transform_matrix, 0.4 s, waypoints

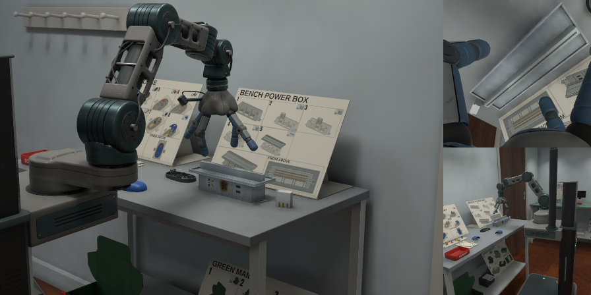R 521 -121 143, 5 -1 -100, 99 -9 5, 99, tips 0 -58 158, 124 0 138, 0 61 158, -124 0 138. Base. Camera -899 -1204 523, 78 59 -21, 60 -80 0
matrix: 0.090 0.995 0.047 0.521 0.996 -0.089 -0.011 -0.121 -0.007 0.048 -0.999 0.143; gripper: 0.099; thumb: 0.000 -0.058 0.158; index: 0.124 0.000 0.138; middle: 0.000 0.061 0.158; ring: -0.124 0.000 0.138
base: 0.000 0.000 0.000

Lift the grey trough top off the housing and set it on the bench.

matrix: 0.089 0.996 0.002 0.532 0.996 -0.089 0.001 -0.125 0.001 0.002 -1.000 0.132; gripper: 0.064; thumb: 0.000 -0.037 0.158; middle: 0.000 0.042 0.158
